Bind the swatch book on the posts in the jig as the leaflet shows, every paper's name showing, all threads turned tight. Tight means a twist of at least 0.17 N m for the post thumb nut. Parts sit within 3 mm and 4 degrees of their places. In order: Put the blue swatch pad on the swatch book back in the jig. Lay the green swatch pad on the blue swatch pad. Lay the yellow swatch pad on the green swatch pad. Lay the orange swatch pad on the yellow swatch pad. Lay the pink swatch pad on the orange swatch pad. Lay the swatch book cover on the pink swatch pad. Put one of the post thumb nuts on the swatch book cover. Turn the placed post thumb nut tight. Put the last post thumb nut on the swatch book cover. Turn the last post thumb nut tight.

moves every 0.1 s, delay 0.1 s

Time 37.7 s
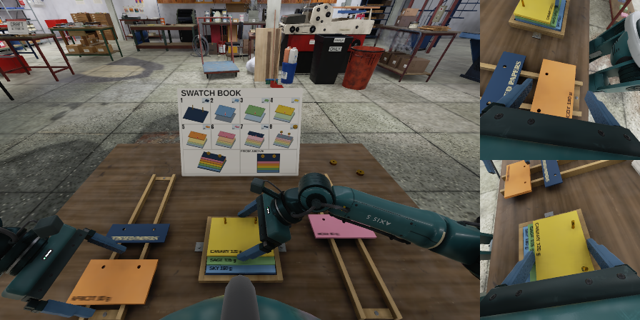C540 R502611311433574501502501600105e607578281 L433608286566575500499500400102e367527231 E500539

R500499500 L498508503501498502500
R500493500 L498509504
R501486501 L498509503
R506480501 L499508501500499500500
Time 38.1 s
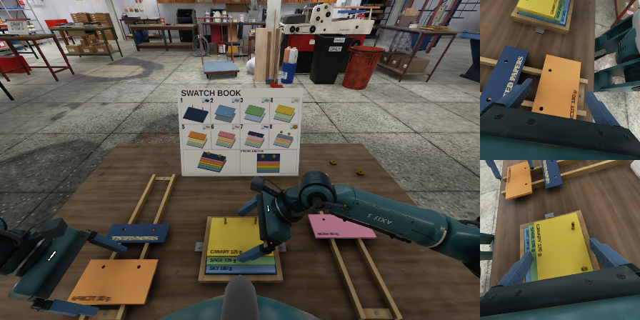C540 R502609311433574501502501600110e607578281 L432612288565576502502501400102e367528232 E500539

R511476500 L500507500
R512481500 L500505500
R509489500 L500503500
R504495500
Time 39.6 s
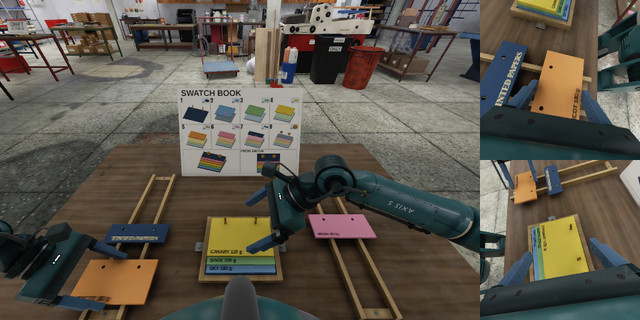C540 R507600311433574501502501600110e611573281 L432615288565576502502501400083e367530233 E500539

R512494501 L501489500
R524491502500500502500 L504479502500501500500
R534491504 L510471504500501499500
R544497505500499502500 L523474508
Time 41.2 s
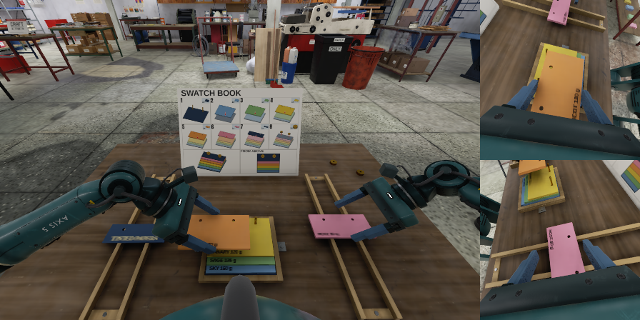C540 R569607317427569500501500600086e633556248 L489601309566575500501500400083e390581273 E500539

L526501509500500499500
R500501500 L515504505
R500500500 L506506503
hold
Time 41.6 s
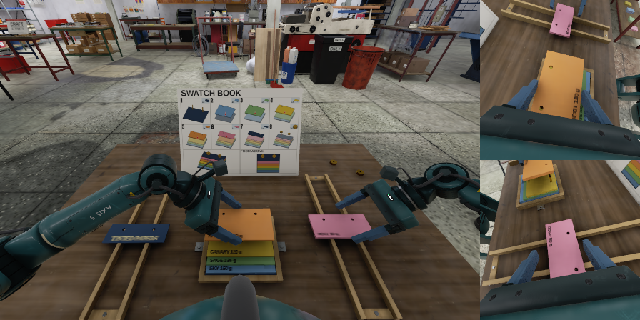C540 R570608318428569501501500600086e633556248 L500602313567575500501500400083e401585281 E500539

L500501500
hold
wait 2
L500502500500499501500
L499503500
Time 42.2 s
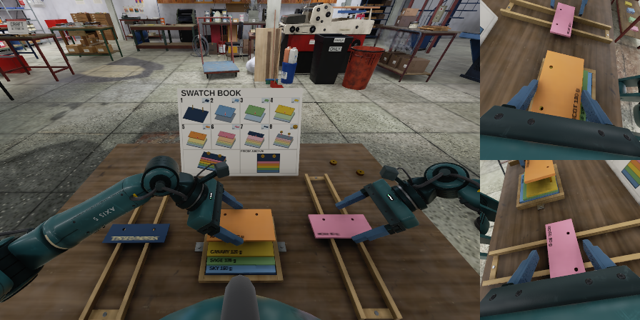C540 R570608318428569501501500600086e633556248 L501603314567575501501500400083e401586281 E500539

L499502499
L500503499
L500504500
L500504500
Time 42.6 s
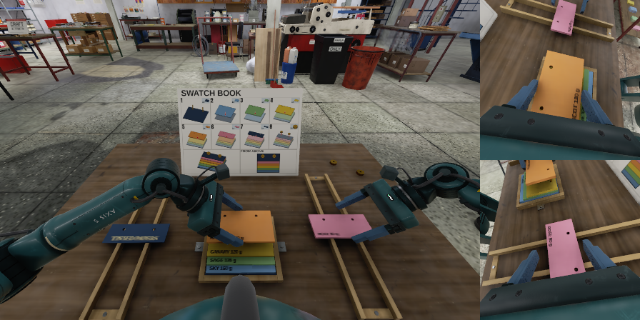C540 R570608318428569501501500600086e633556248 L501604314566575501501500400083e401586281 E500539

L500505500
L500505500
L500505500
L500505500
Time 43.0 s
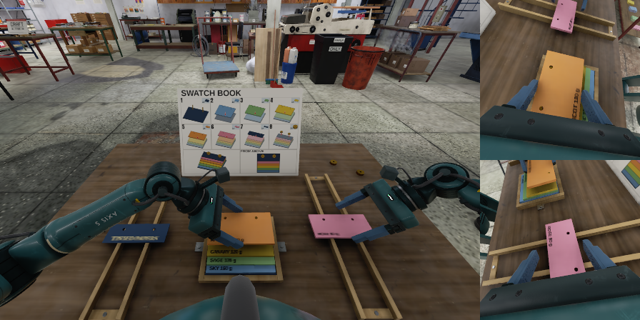C540 R570608318428569501501500600086e633556248 L501607314566575501501500400083e401587280 E500539

L500504500
L500504500
L500505500
L500505500
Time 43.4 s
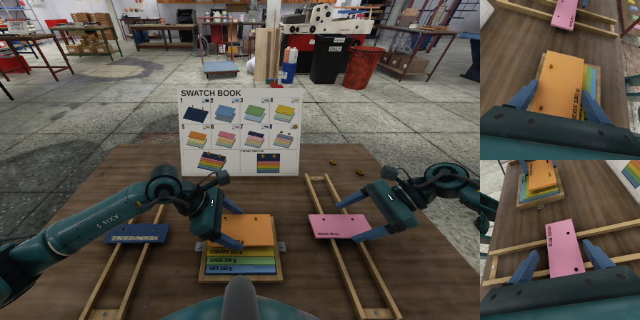C540 R570608318428569501501500600086e633556248 L501609314566575501501500400083e401587279 E500539

L500505500
L500505500
L500504500
L500500500
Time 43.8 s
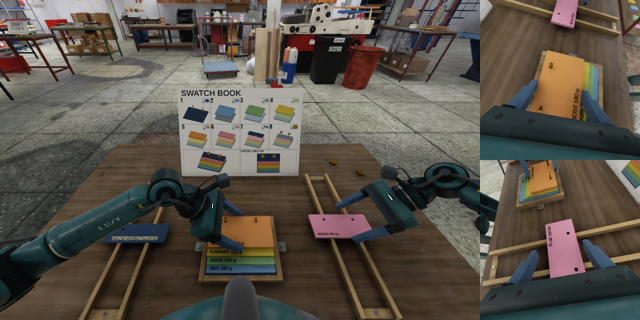C540 R570608318428569501501500600086e633556248 L501611314566575501501500400083e401588278 E500539

hold
hold
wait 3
R500501500 L500500500500500500511
R500502501
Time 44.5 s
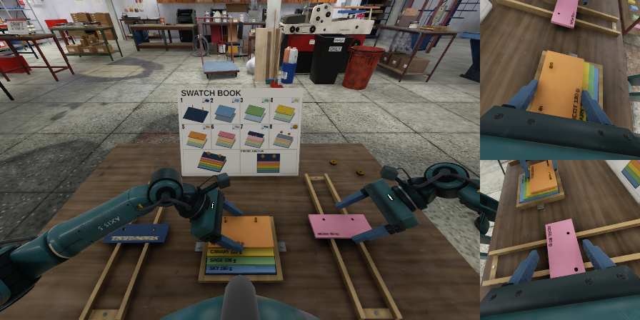C540 R570608318428569501501500600086e633556248 L501611314566575501501500400083e401588278 E500539

R499505502
R499507502 L500499500
R500507502 L500494500
R500507501 L499487500
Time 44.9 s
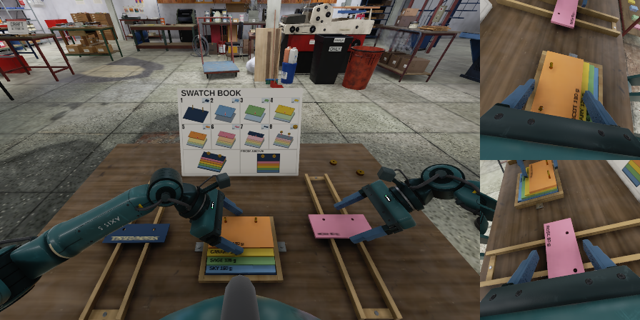C540 R570610318428569500501500600086e633557249 L501611314566575501501500400094e401588278 E500539

R500507501 L494479500
R500506500 L488476500501500501500
R500504500 L488481500
R500502500 L491489500
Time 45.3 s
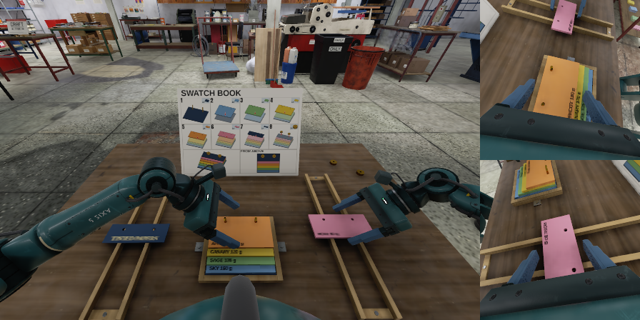C540 R570613319428569500501500600086e632558249 L498602314566575502502501400094e399584280 E500539

L495496500
L499499500
R500500500
R500500500500501500470
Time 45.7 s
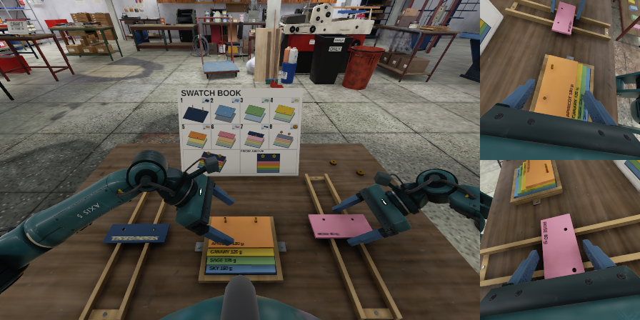C540 R570613319428569501501500600086e632559249 L496599314565576502502501400094e397583280 E500539

hold
hold
hold
hold
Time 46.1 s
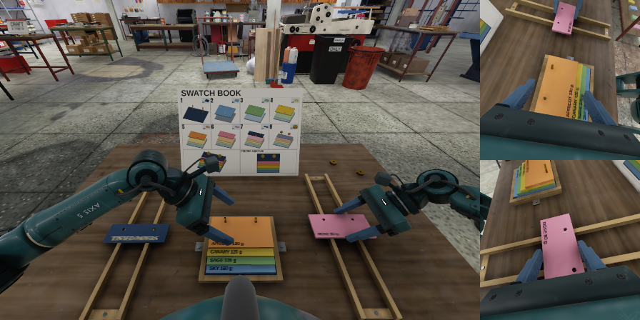C540 R570613319428569501502500600067e632558249 L496599314565576502502501400094e397583280 E500539

hold
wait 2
R500495500 L495497500500500499476
R499487500 L488494500
R493476500 L476492500500501499500
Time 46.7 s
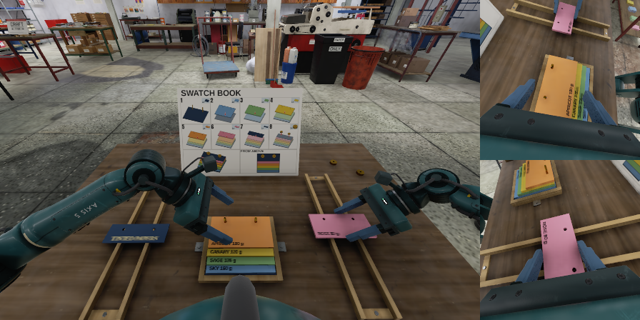C540 R570612318428569501502500600067e632558249 L494598314566575502502501400089e396582279 E500539

R485470500 L466493499499501498500
R471476499 L456497500
R456485497 L450503500500501498500
R448493497 L447505500500501498500
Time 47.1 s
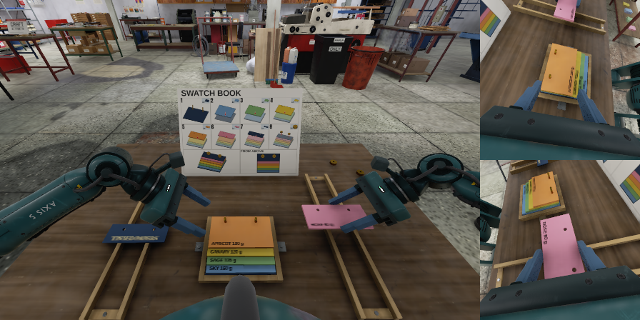C540 R560601318428569501502500600067e632557250 L478596314568574501501500400070e386577271 E500539

R447497497 L447506500499501498500
R447499497 L448506500
R447500496 L448506500500501499500
R447499497 L450508500500501498500
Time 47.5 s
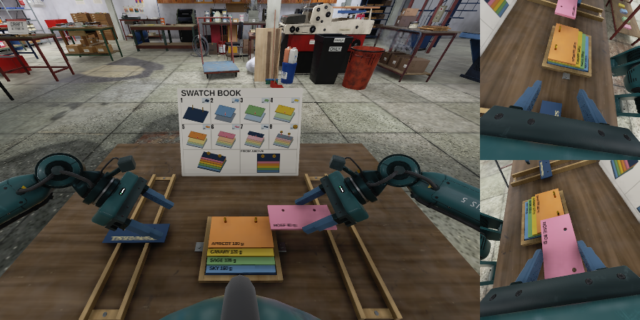C540 R537600317428569501502501600067e627564260 L454599314570572500500500400070e373567255 E500539

R447499496e477515531 L454511500
R450499497501500500500 L464515500499500499500
R453500497 L475517499
R461500497 L485515500
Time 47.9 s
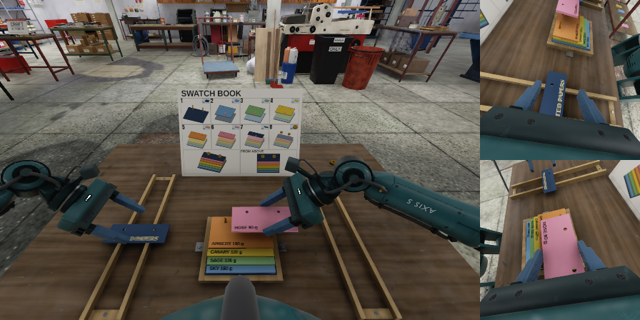C540 R514601316428569501501500600067e617572273 L436604314571570499500499400070e369558245 E500539

R470501498 L493510500
R482504499 L498505499
R492506499 L499502500
R498504499
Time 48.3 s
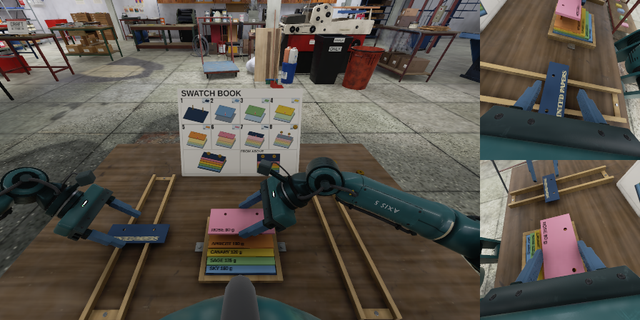C540 R503602315428569501502500600067e608576281 L433608314571570499500499400070e369558244 E500539

hold
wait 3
R501501501
R501503501
R500505500
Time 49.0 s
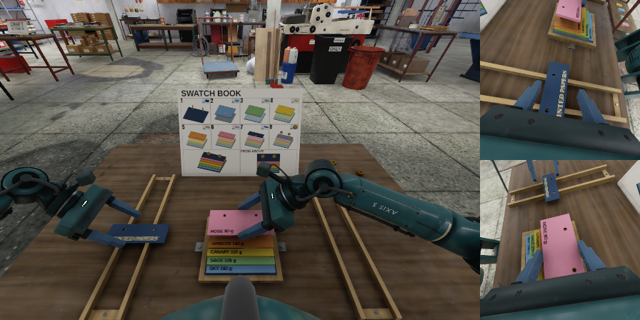C540 R502603315428569501502500600067e608577281 L433608314571571499500499400070e369558244 E500539

R500506500
R500506500
R500505500
R500505500
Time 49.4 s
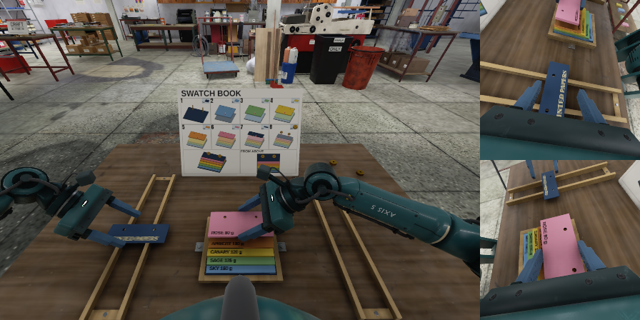C540 R503605315428569501502500600067e608578280 L433608314571571499500499400070e369558244 E500539

R500506500
R500506499
R500505499
R500505500
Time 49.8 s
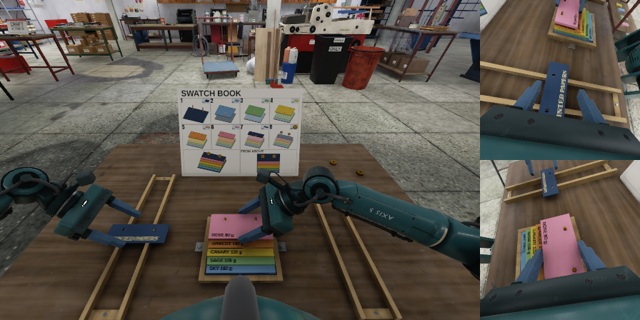C540 R502608315428569501502500600067e608579280 L433608314571571499500499400070e369558244 E500539

R500504501
R500500500
hold
hold
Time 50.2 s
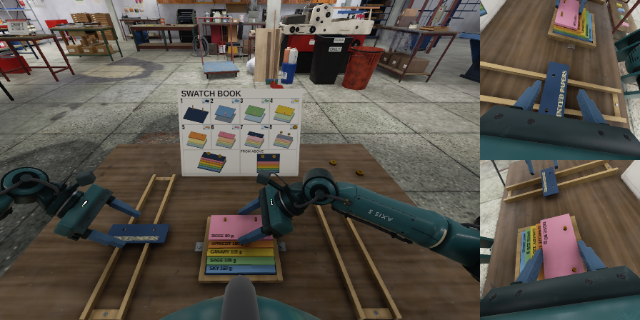C540 R502608315428569501502501600067e608579280 L433608314571571499500499400070e369558245 E500539

hold
hold
hold
R500500501500500500511 L499501501
L499503501
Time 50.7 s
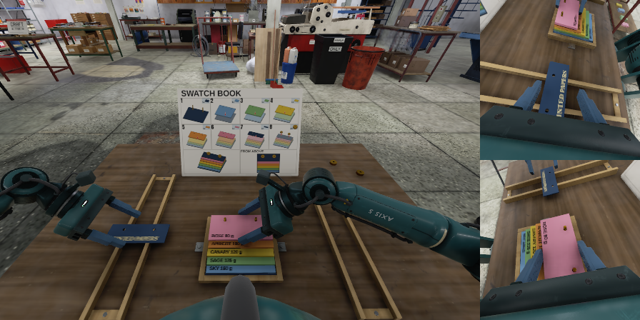C540 R502608315428569501502500600068e608579280 L433608314571571499500499400070e369558244 E500539

R500500500 L498506502501499501500
R500499500 L497508503501498501500
R500494500 L497508503
R501486500 L498509502
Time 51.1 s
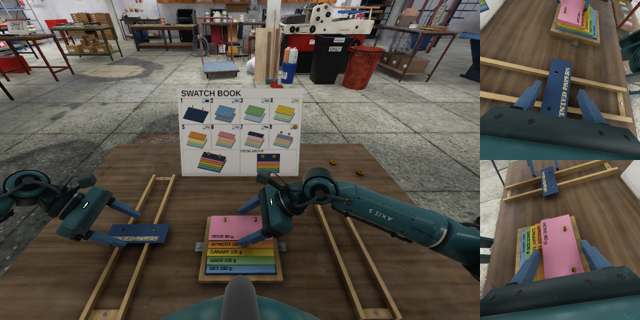C540 R502608315428569501502501600078e607579280 L432611315570571501501500400070e369559244 E500539

R506479500 L499508501
R511476500 L499507500
R511481500 L500505500
R509490500 L500503500
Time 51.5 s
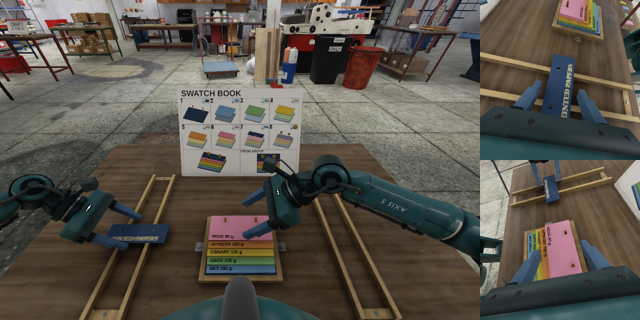C540 R506599315428569501502500600078e610575280 L431614315570571501501500400070e369560245 E500539

R505495500
hold
R500500500 L500500500
L500500500500499501470
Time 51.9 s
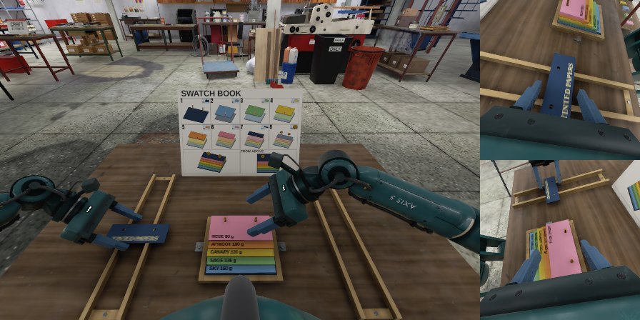C540 R507597315428569501502500600078e611574279 L431614315570571501501500400070e369561245 E500539

hold
L500500500500500500500
hold
hold
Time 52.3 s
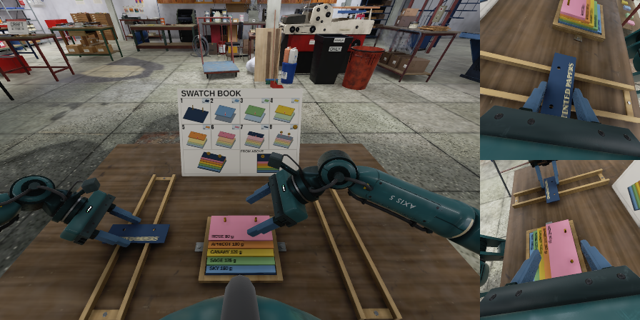C540 R507597315428569501502500600078e611574279 L431614315570572502502500400051e369560245 E500539

hold
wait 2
R504500504500502500470 L500495500
R509499508500505500500 L502487500
R516499515500509500500 L506476500
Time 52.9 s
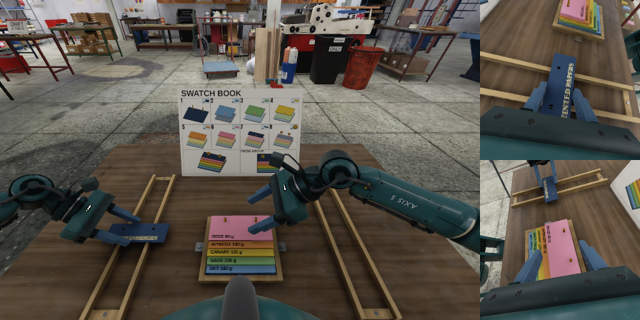C540 R509597316428569502504500600067e612573279 L431613315570572502502500400051e369560245 E500539

R524500522500512500500 L514470500500501500500
R531500528499515499500 L530476501
R536500532499518499500 L544485502
R537500533500519500500 L551493503
